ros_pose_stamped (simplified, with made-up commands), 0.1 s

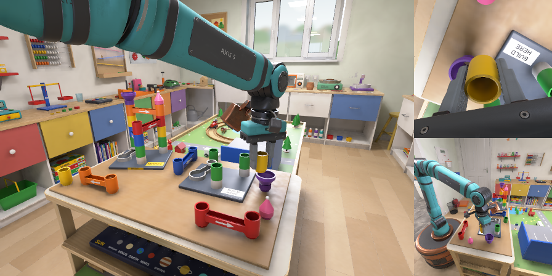R 703 30 878, 0 0 -100, -90 43 0, 35. Camera 221 -291 1151, 63 71 -33, 75 -67 -2
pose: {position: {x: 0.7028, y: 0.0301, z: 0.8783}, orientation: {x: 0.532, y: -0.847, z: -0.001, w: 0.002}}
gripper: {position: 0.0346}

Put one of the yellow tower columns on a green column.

pose: {position: {x: 0.7365, y: 0.0893, z: 0.9106}, orientation: {x: 0.469, y: -0.883, z: 0.000, w: 0.001}}
gripper: {position: 0.0246}
